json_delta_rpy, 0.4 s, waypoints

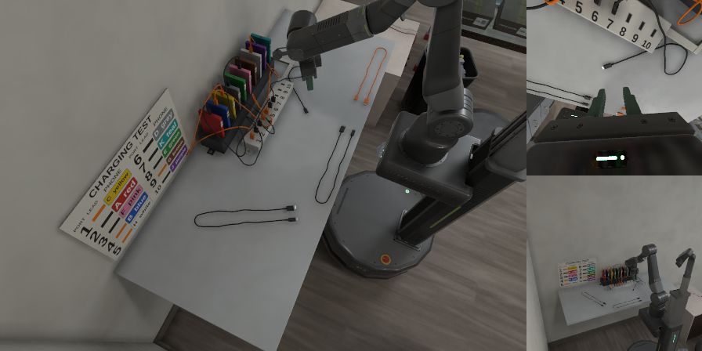R 496 0 137, -19 -11 -98, 51 -86 0, 32. Base. Camera 289 785 991, 20 -41 -89, -90 -44 0

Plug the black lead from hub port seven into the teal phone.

{"arm": {"position": {"x": -0.5, "y": -0.9, "z": -18.4}, "rotation": {"roll": -7.3, "pitch": 12.4, "yaw": -35.2}, "grip": 0.22}, "base": {"forward": 0.1, "left": 0.0, "turn_left": 0.0}}
